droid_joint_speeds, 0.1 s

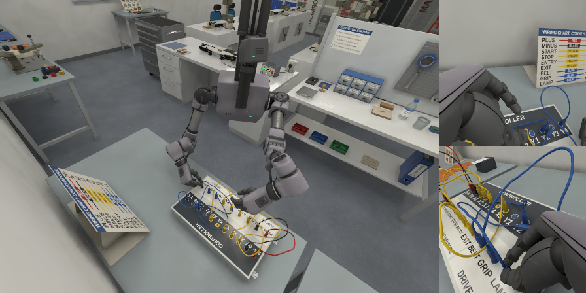R joints 10 14 128 47 -92 42, 477 -167 86, -10 71 -70, 99 2 -12, 0, tips 16 37 124, 21 52 126, 5 45 63, -12 42 56, -28 40 51. L joints 76 -9 50 47 -104 9, 660 7 284, -48 -49 -73, -79 60 12, 11, tips 15 -28 125, 22 -65 126, 5 -44 74, -11 -40 66, -27 -38 59. Torso joints 338. Base. Camera 1086 -60 936, -73 -3 -68, -10 99 6

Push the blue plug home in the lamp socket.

[0.02, 0.03, 0.03, 0.03, -0.02, 0.04, 1.00, 0.000, 0.000, 0.000, 0.000, 0.000, 0.000, 0.000, 0.000, 0.000, -0.001, 0.010, -0.003, 0.000, 0.000, 0.000, 0.00, 0.00, -0.01, 0.00, 0.00, 0.00, 0.88, 0.000, 0.000, 0.000, 0.000, 0.000, 0.000, 0.000, 0.000, 0.000, 0.000, 0.000, 0.000, 0.000, 0.000, 0.000, 0.000, 0.000, 0.000, 0.00]
